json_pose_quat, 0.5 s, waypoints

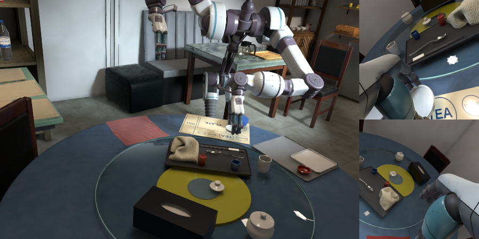R 529 -560 443, 0 0 -100, 100 0 0, 119, tips 21 -14 152, 30 130 154, 6 130 155. L 583 -151 71, 1 0 -100, -100 5 -1, 71, tips 22 -11 153, 30 -103 154, 6 -103 154. Base. Camera 1977 -734 794, -88 19 -43, 16 98 9
{"right": {"position": [0.529, -0.560, 0.443], "rotation": [0.000, 0.707, 0.707, -0.001], "gripper": 0.119, "thumb": [0.021, -0.014, 0.152], "index": [0.030, 0.130, 0.154], "middle": [0.006, 0.130, 0.155]}, "left": {"position": [0.583, -0.151, 0.071], "rotation": [0.003, -0.688, 0.726, -0.005], "gripper": 0.071, "thumb": [0.022, -0.011, 0.153], "index": [0.030, -0.103, 0.154], "middle": [0.006, -0.103, 0.154]}, "base": [0.000, 0.000, 0.000]}

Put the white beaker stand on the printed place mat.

{"right": {"position": [0.529, -0.560, 0.442], "rotation": [0.000, 0.707, 0.707, 0.000]}, "left": {"position": [0.559, -0.171, 0.045], "rotation": [-0.001, -0.669, 0.743, -0.003], "gripper": 0.056, "thumb": [0.022, -0.025, 0.152], "index": [0.030, -0.093, 0.154], "middle": [0.006, -0.098, 0.154]}}
